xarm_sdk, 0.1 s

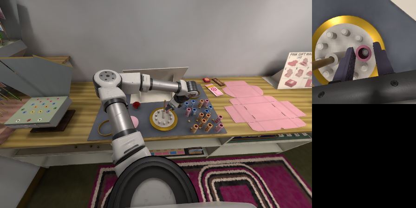R 691 -106 90, 27 38 -88, 81 -58 0, 32. Base. Head -3 48. Camera 249 -4 614, 67 -3 -74, -5 -100 0
arm.set_servo_cartesian([691.2, -106.4, 89.5, 179.9, -28.0, 54.6])
arm.set_gripper_position(247)
base.move(0.0, 0.0, 0.0)
head.move(-3.0, 48.0)

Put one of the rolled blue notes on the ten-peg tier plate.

arm.set_servo_cartesian([691.2, -106.4, 93.6, 179.8, -27.9, 54.6])
arm.set_gripper_position(293)
